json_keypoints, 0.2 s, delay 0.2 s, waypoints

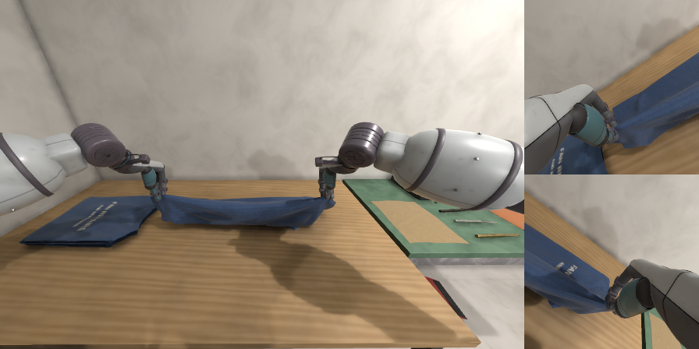R 798 -234 153, 2 -7 -100, 100 0 2, 0, tips 22 59 152, 31 72 155, 6 55 151. L 802 373 153, 3 -1 -100, -100 0 -3, 0, tips 21 -50 154, 29 -69 155, 5 -64 155. Base. Head 0 26. Camera 266 0 494, 90 0 -44, 0 -100 0
{"right": {"points": [795.5, -225.2, 272.3, 788.2, -233.7, 152.4, 808.2, -233.8, 152.9], "thumb": [22.1, 58.8, 151.8], "index": [30.8, 71.6, 155.4], "middle": [6.2, 55.0, 151.1]}, "left": {"points": [798.3, 373.5, 273.4, 791.6, 372.7, 153.1, 811.6, 372.6, 153.7], "thumb": [21.2, -49.5, 154.0], "index": [29.4, -69.5, 154.7], "middle": [4.8, -64.5, 154.8]}, "base": [0.0, 0.0, 0.000], "head": [0.000, 0.454]}

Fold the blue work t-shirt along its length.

{"right": {"points": [780.3, -225.3, 250.0, 769.6, -234.0, 130.3, 789.6, -234.0, 130.2], "thumb": [25.0, 83.4, 139.9], "index": [28.8, 50.9, 146.8], "middle": [6.4, 51.3, 149.7]}, "left": {"points": [782.8, 373.1, 250.5, 773.3, 372.7, 130.5, 793.3, 372.6, 130.6], "thumb": [25.2, -82.3, 139.7], "index": [29.1, -49.5, 145.8], "middle": [6.4, -53.4, 149.0]}, "base": [0.7, 0.1, 0.000]}
